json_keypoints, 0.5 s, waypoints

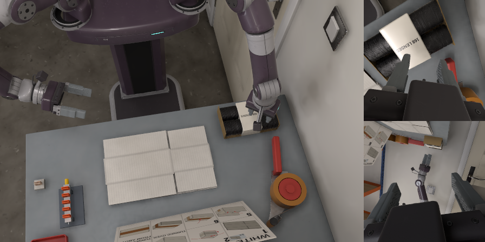R 314 -194 177, 27 93 -26, -92 16 -36, 94. L 423 370 117, -8 15 -98, 62 78 7, 50. Base. Camera 895 4 1205, -41 9 -91, 18 98 1
{"right": {"points": [282.1, -305.0, 207.9, 366.4, -202.9, 197.2, 261.6, -184.3, 156.4]}, "left": {"points": [432.9, 351.8, 235.5, 445.1, 397.9, 119.9, 401.8, 342.7, 114.7]}, "base": [0.0, 0.0, 0.000]}

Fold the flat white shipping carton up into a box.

{"right": {"points": [322.0, -302.4, 218.1, 373.5, -180.0, 214.9, 306.7, -207.3, 126.6]}, "left": {"points": [430.2, 326.6, 229.1, 463.4, 366.3, 116.9, 406.7, 353.9, 110.9]}, "base": [0.0, -0.1, 0.000]}
